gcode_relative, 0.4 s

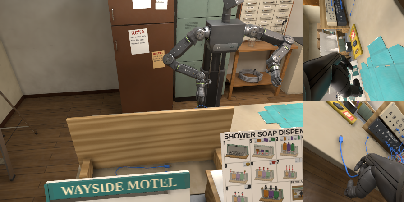R 372 -225 28, 0 0 -100, 99 -16 0, 16, tips 14 20 91, 14 60 91, 5 37 63, -9 34 56, -18 33 49. L 469 306 186, 56 47 -68, -64 77 0, 16, tips 14 -20 90, 14 -59 92, 5 -37 62, -9 -34 55, -18 -33 49. Base. Camera 1842 -671 1019, -84 3 -54, 6 100 -4

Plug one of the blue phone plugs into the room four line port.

T1 G91 G1 X46.9 Y-7.3 Z39.4 A-6.3 B-3.4 C12.1 S16.3
T2 G91 G1 X0.0 Y0.0 Z0.0 A0.0 B0.0 C0.0 S15.8
